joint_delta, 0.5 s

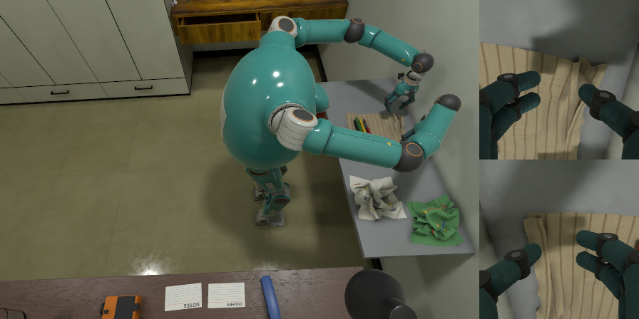R joints 83 37 -68 70 -98 88 49, 554 -117 901, 0 0 -100, -100 0 0, 32, tips 0 -26 146, 12 24 147, -12 24 147. L joints 83 34 -66 69 -99 88 52, 551 90 901, 0 -2 -100, 100 1 0, 36, tips 0 27 146, 12 -26 146, -12 -26 146. Torso joints 483. Base. Camera -124 -741 1840, -3 53 -85, 100 -2 -5

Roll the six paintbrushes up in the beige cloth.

R487554509653511522591507t500497500i500504500m500504500 L475579514681512519595530t500514500i500485500m500485500
